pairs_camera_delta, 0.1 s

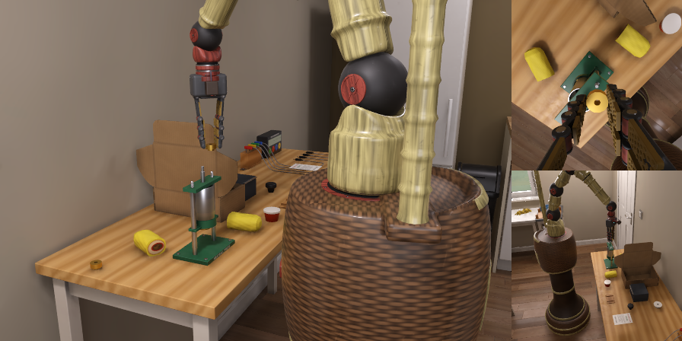R -124 -83 1317, 1 97 26, 95 -9 30, 27. Base. Camera 1432, -1 -96 -26

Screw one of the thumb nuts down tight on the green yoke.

position x=+2 y=-2 z=-3 rotation rx=+0.4 ry=-0.2 rz=+0.3 grip=-6 | base forward=+0 left=+0 turn_left=+0.0
